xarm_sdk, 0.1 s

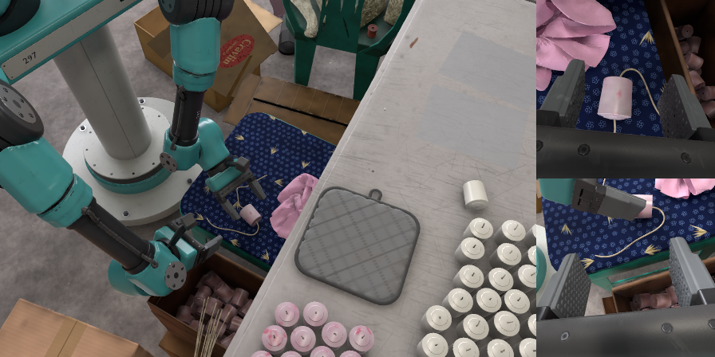R 635 -141 571, -7 85 -53, 100 8 0, 74. L 639 -7 522, 83 -7 -55, -8 -100 0, 69. Camera 1048 -329 1556, -36 34 -87, 72 70 -2
right.set_servo_cartesian([634.6, -140.8, 570.9, 179.5, -58.1, 95.1])
right.set_gripper_position(669)
left.set_servo_cartesian([638.6, -7.3, 522.2, -179.5, -56.9, -5.3])
left.set_gripper_position(623)

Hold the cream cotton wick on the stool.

left.set_servo_cartesian([639.0, -5.8, 500.2, -179.5, -56.9, -5.3])
left.set_gripper_position(600)
